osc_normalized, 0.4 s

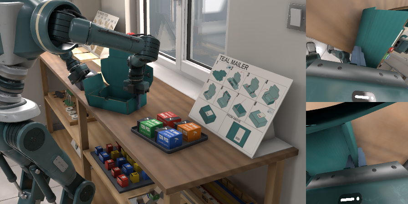R 468 -201 15, -1 -1 -100, 7 -100 1, 9. L 426 50 53, 4 -63 -77, 6 -77 63, 0. Base. Camera -821 -1225 669, 76 55 -36, 58 -81 -1

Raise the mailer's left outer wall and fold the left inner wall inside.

[0.000, 0.000, 0.000, 0.000, 0.000, 0.000, 1.00, 0.009, -0.084, 0.120, -0.116, 0.000, 0.003, 0.73, 0.000, 0.000, 0.000]
